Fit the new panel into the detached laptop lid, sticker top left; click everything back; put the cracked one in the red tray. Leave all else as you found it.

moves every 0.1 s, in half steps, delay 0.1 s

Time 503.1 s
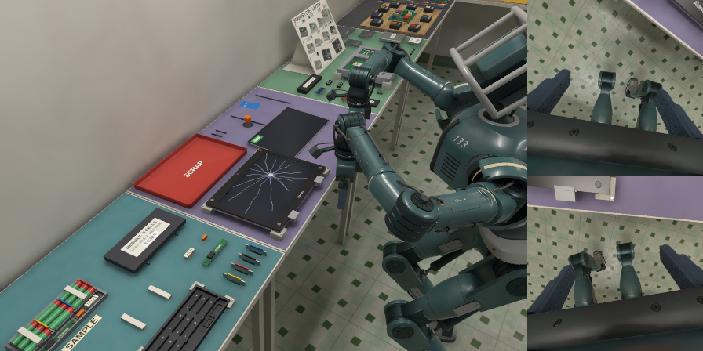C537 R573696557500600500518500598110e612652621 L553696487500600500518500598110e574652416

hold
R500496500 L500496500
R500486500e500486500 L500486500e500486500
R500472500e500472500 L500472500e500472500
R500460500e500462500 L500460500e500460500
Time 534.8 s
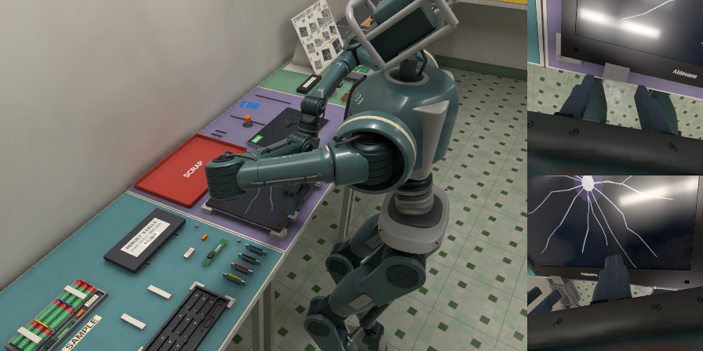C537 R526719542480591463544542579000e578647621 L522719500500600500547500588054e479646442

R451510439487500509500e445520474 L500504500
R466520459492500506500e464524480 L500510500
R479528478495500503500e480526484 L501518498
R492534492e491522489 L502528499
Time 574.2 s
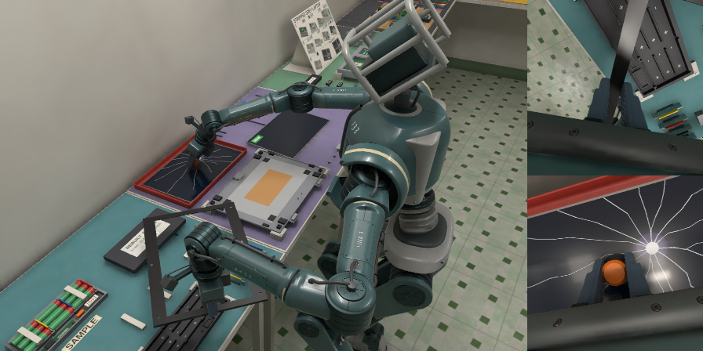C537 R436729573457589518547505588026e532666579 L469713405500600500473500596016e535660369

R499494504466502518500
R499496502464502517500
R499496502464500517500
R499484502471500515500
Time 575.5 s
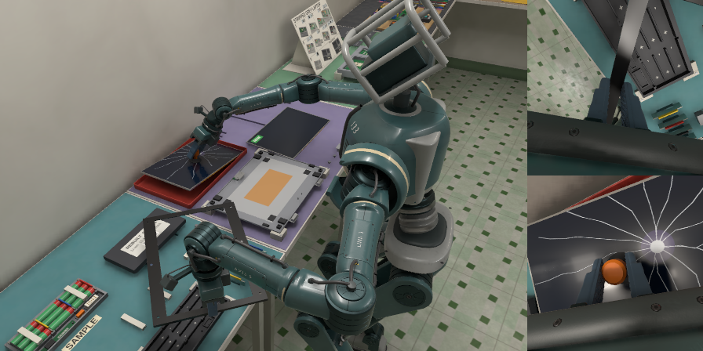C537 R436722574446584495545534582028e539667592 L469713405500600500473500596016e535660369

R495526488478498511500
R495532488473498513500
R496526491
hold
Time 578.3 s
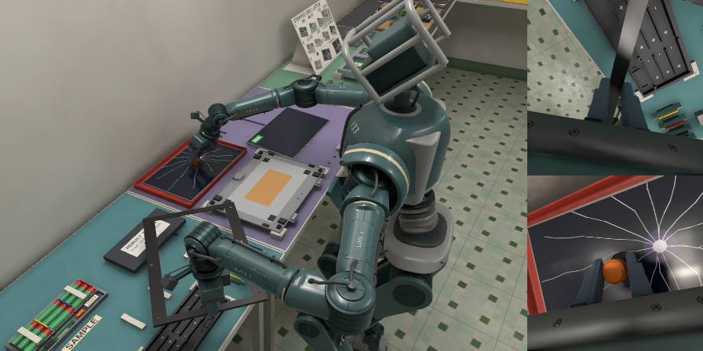C537 R435727573453588509547517587028e533666581 L469713405500600500473500596016e535660369

R505504505537500479500
R503504503534500480500
R503508503530500481500
R505510504528500483500
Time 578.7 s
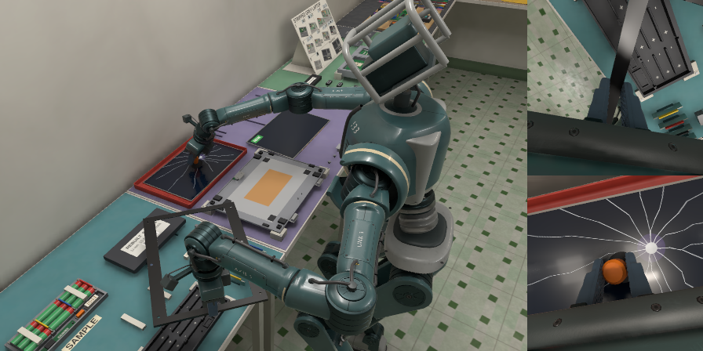C537 R436726574465588532547487587028e527665564 L469713405500600500473500596016e535660369

R506500502520500489500
R506488502
R501484502
hold
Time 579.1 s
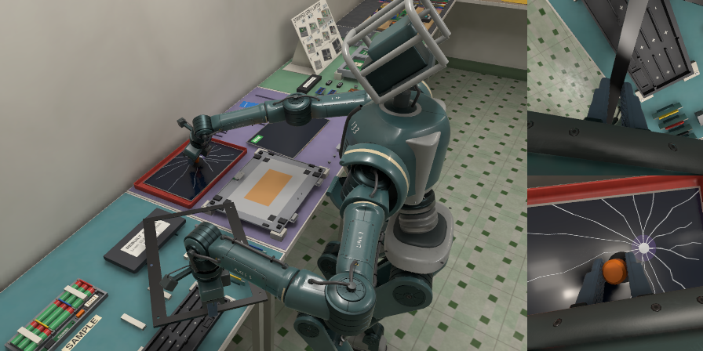C537 R436725574471586542546474585028e526666557 L469713405500600500473500596016e535660369

R499500498500500500500
hold
hold
hold
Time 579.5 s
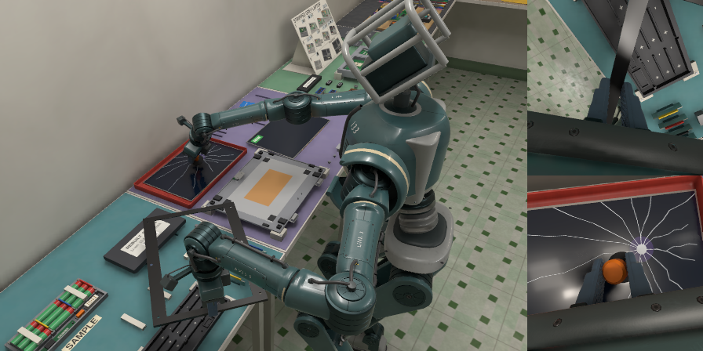C537 R436724574471586542546474585028e526665557 L469713405500600500473500596016e535660369

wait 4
R499492502
R501480502
R512470508498500501500
R527466514
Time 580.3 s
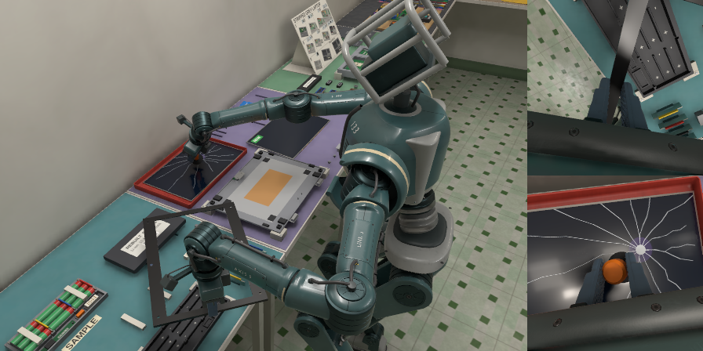C537 R437722574471586542546474585028e527662563 L469713405500600500473500596016e535660369

R545470525495502503500
R558476529493502504500
R569480536491502504500
R582484541491502504500
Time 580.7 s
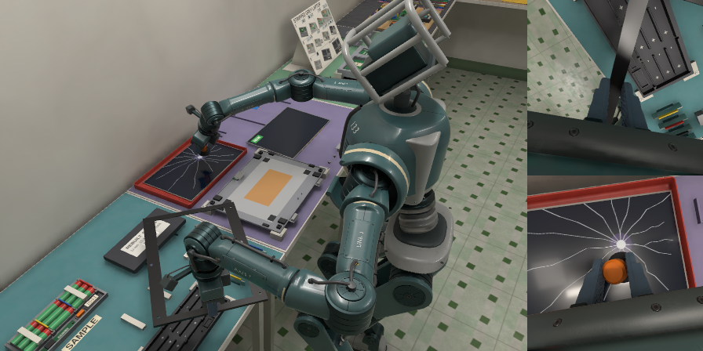C537 R445716579469587539547478585028e532656581 L469713405500600500473500596016e535660369

R589486545490502506500
R593488546488502505500
R593488546489502503500
R593488546489502503500
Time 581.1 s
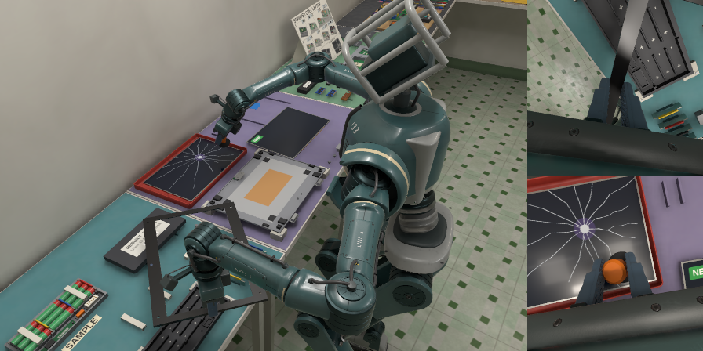C537 R466713589466588532549487586028e553650608 L469713405500600500473500596016e535660369

R595488547488502505500
R596488549490502506500
R596488549490502506500
R594488549488502505500e619498543
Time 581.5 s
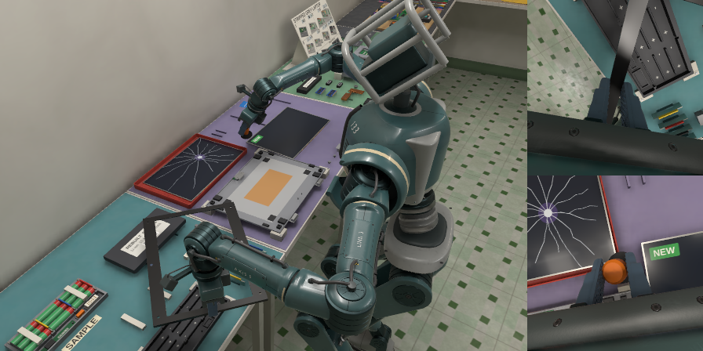C537 R486710599462589526550496586028e576650621 L469713405500600500473500596016e535660369

R594488549488502505500e618500531
R593488546491502504500e621506521 Le499496502
R594488544491502504500e623516513
R593486546490502506500e626514502 Le500496500
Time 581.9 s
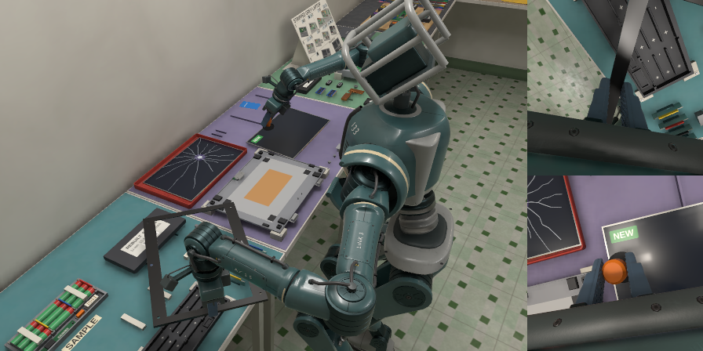C537 R506707608459589519551505586028e602651626 L469713405500600500473500596016e535659369

R596490549490502506500
R597488547488500505500
R593486546489500503500
R582490541491502504500
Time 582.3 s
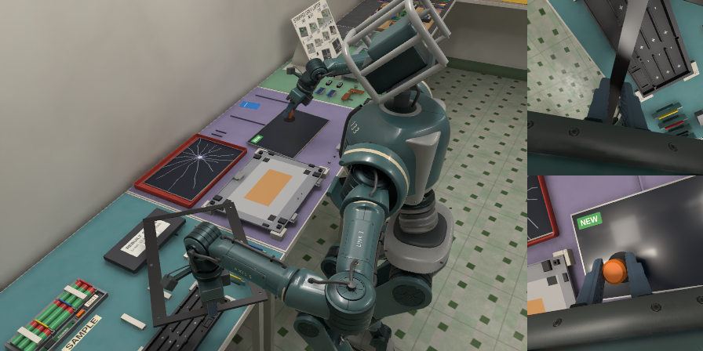C537 R524705617456589513552513585028e623654623 L469713405500600500473500596016e535659369

R564492532493502502500
R544494520495502503500
R526498511
R511500505
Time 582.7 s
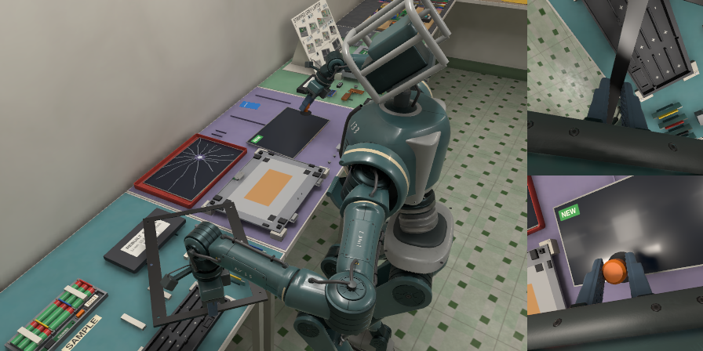C537 R539703624453588509552519583028e640658616 L469713405500600500473500596016e535659369

hold
hold
hold
R493510504
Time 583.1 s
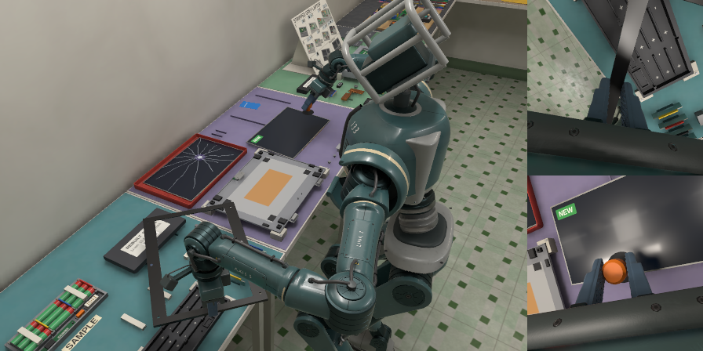C537 R540703625453588509552519583028e641658616 L469713405500600500473500596016e535659369

R483522508
R471540515501500502500
R459554520503498505500
R452564524503498505500
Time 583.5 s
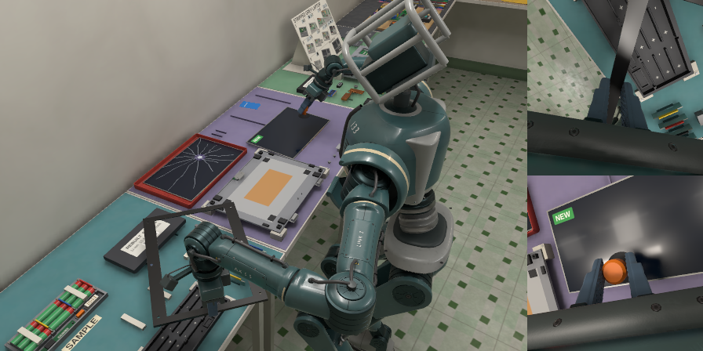C537 R534711628452587509551520584028e635657619 L469713405500600500473500596016e535659369

R451564526503500503500
R457560521503500503500
R467552516
R480538511501500502500
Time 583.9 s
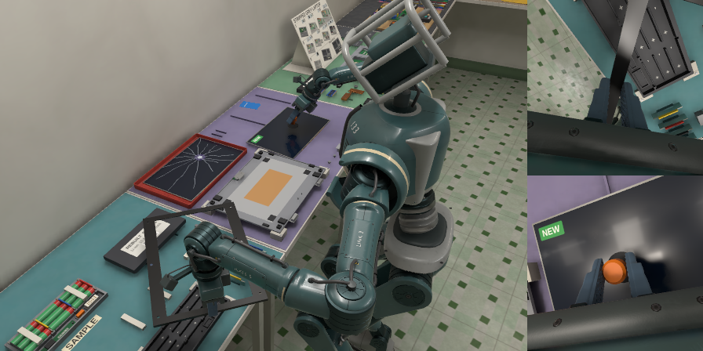C537 R524724632450586510551519584028e625657623 L469713405500600500473500596016e535659369

R493526504
R498516501
R498510499500500500513
R500504500500500500500
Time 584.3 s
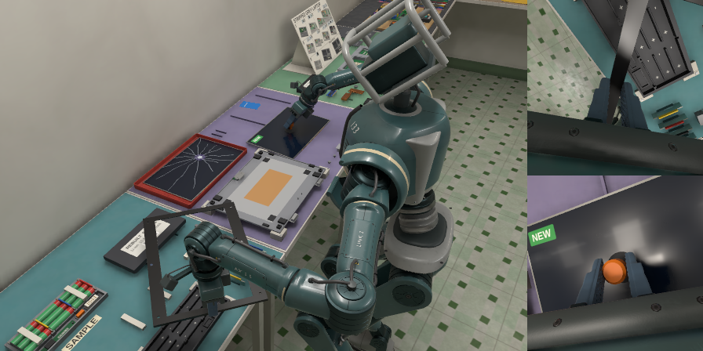C537 R523728633450586510551520584030e622657624 L469713405500600500473500596016e535659369

hold
hold
R500500500502500501500
R502500501509500498500
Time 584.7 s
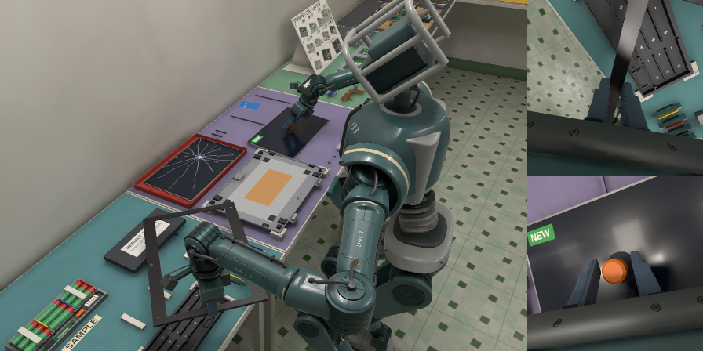C537 R523728633450586511551519584041e623657624 L469713405500600500473500596016e535659369

R504502501518500495500
R504500501522500494500
R504500501522502496500
R502500501515502498500
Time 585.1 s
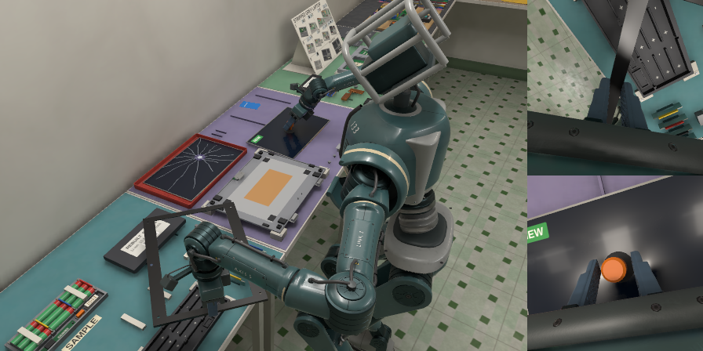C537 R524728633453585523551505586041e622657624 L469713405500600500473500596016e535659369

hold
hold
R500500500500500500460
hold
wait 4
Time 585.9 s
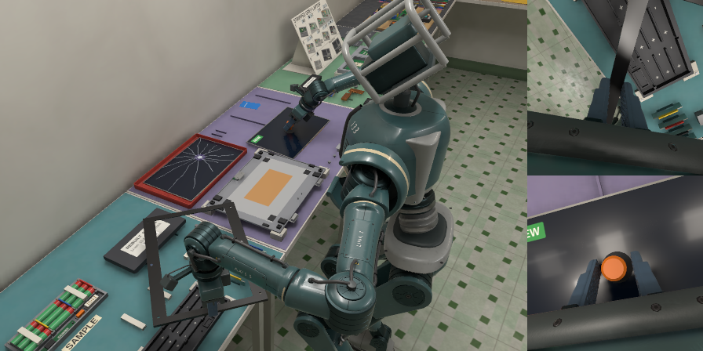C537 R524728633453584526552503585041e621658624 L469713405500600500473500596016e535659369

hold
hold
hold
hold
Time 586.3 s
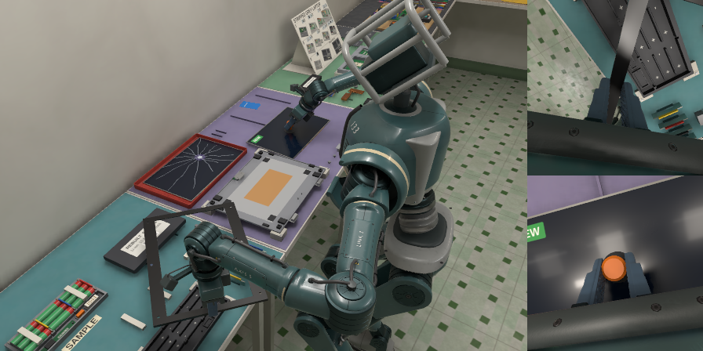C537 R524728633453584526552503585026e621658624 L469713405500600500473500596016e535659369

hold
hold
R500502500
R500506500
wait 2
R500498500
R500488500
R500468500
R499446498
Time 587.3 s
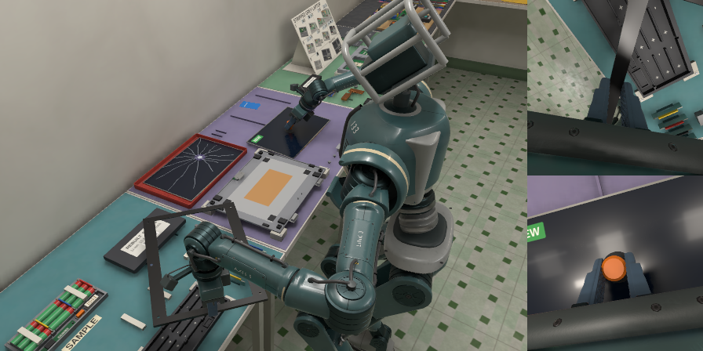C537 R524726633453585526552503585026e622657624 L469713405500600500473500596016e535659369

R497436487500500500500
R494438476
R488454453498498499500
R484472431498498499500e473486507 Le501500498
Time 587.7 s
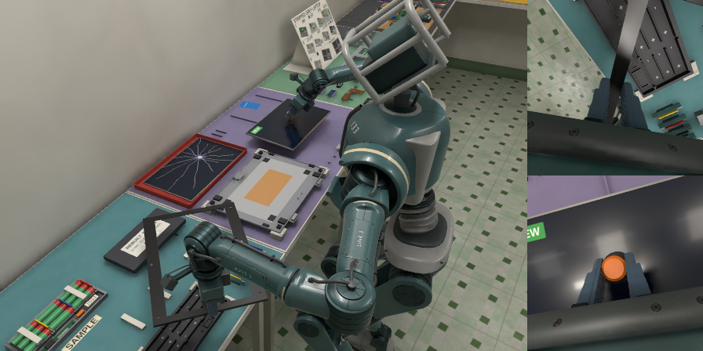C537 R523714628454585525552503586026e623656624 L469713405500600500473500596016e535659369

R479486411499498498500
R474494397499498498500
R475500389499498498500
R475498387499498498500e414486505
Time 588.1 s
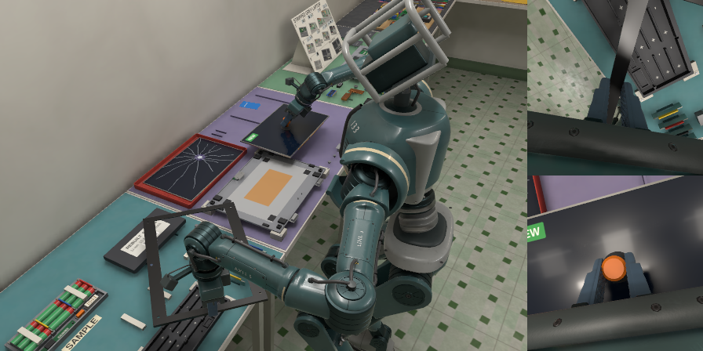C537 R519713607455586524551502586026e610654626 L469713405500600500473500596016e535659369

R477498388497498497500
R475496389497498497500
R475498389497498497500
R475498387499498498500
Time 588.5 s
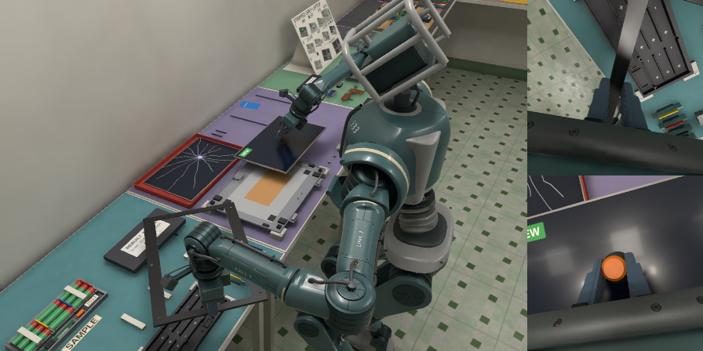C537 R514713586457588522550502587026e595651626 L469713405500600500473500596016e535660369

R477498388499498496500e380490463
R477498388497498497500e383488451
R476498392497498497500
R477498394497498497500
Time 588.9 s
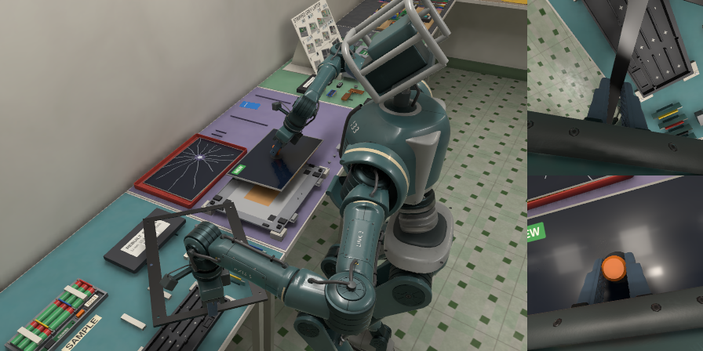C537 R509713560460589521549502587026e563650615 L469713405500600500473500596016e535659369

R480500399497498497500
R482504406499498498500
R487510428499498498500
R491514452
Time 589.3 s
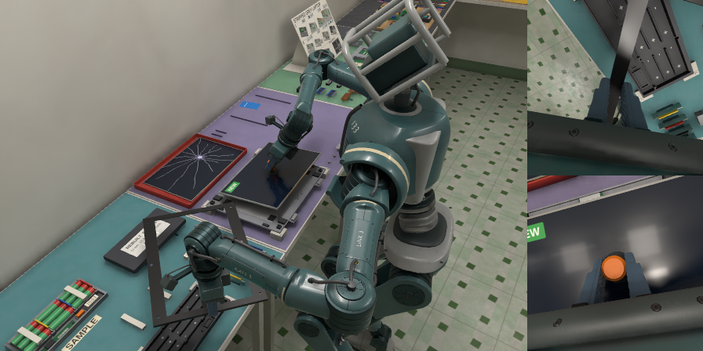C537 R505714542462590520548501588026e549651604 L469713405500600500473500596016e535659369

R494514476
R498510491
hold
hold
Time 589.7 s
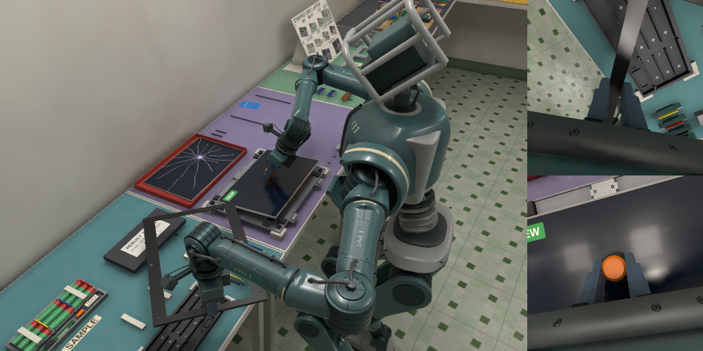C537 R504717538462590519548502588026e544653599 L469713405500600500473500596016e535659369

hold
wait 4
R502510501
R501520502
R502522501
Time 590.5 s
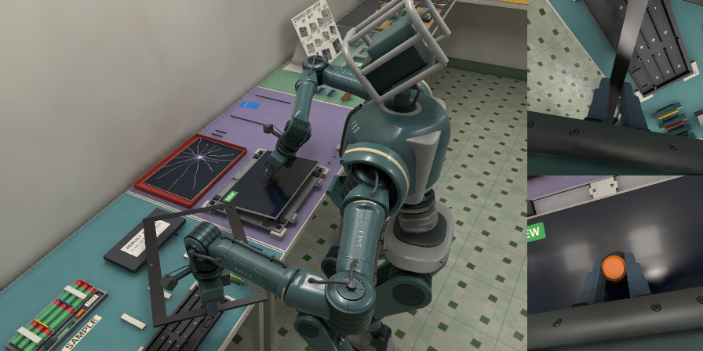C537 R504719538462590519548502588026e544653599 L469713405500600500473500596016e535659369

R499514502
R493506504
R485502508
R490504506501500502500
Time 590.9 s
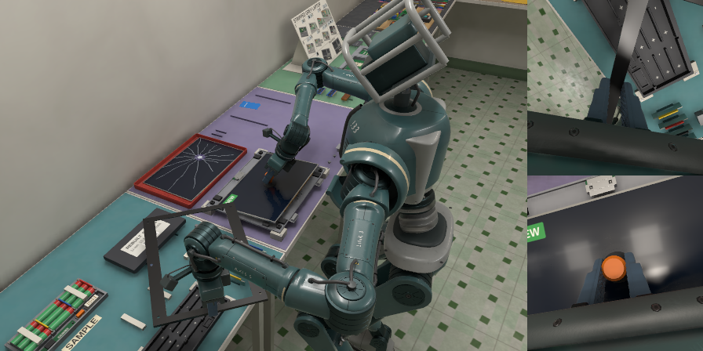C537 R503722539462590519548502588026e544656599 L469713405500600500473500596016e535659369

R500508500504500507500
R502510499506500510500
R502510499506500508500
R502506499503500505500
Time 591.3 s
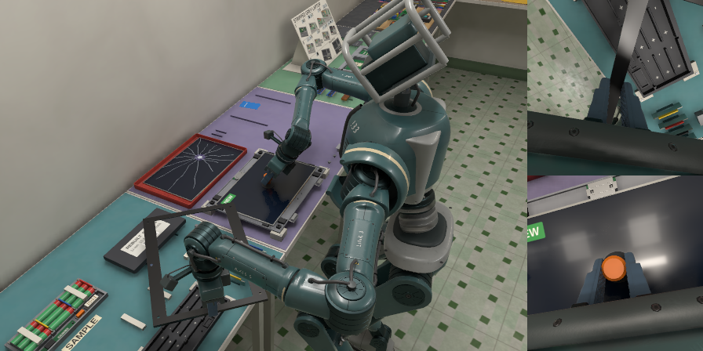C537 R503723539456587522548502588026e543657598 L469713405500600500473500596016e535659369

hold
hold
R501502496510500492500
R500498494520500487500
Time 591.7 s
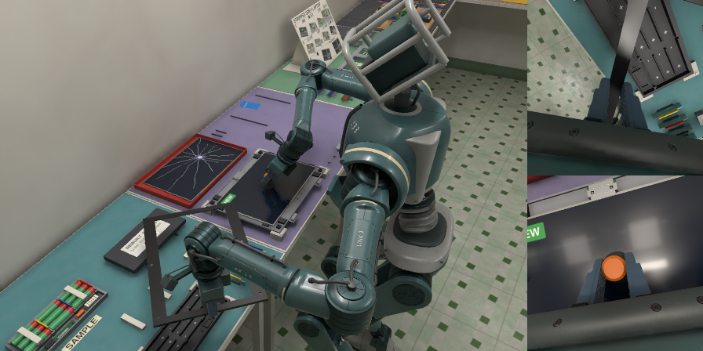C537 R503723539456586524548500588026e542656596 L469713405500600500473500596016e535659369

R499494496528500483500
R498492493530498483500
R497490495530498483500
R498488493527500485500
